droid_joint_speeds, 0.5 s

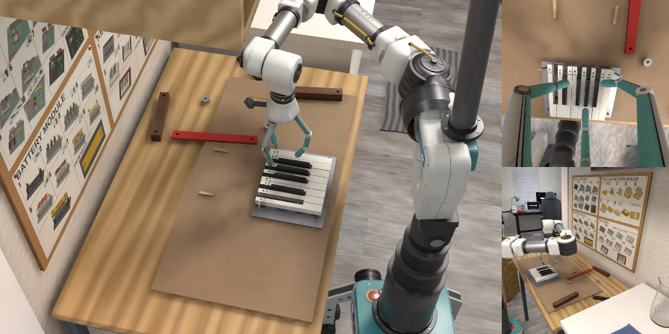R joints 105 56 -90 123 -81 94 15, 392 -164 129, 0 0 -100, -60 -80 0, 73, tips 0 -44 199, 37 21 199, -37 21 199. Torso joints 285. Base. Camera 419 1043 1513, 3 -64 -77, -100 -3 -1

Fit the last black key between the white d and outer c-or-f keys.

[0.01, 0.35, -0.02, -0.08, -0.04, 0.08, 0.61, 0.22, 0.000, -0.058, 0.000, 0.049, 0.029, 0.001, -0.048, 0.027, 0.001, 0.001, 0.000, 0.000, 0.000]
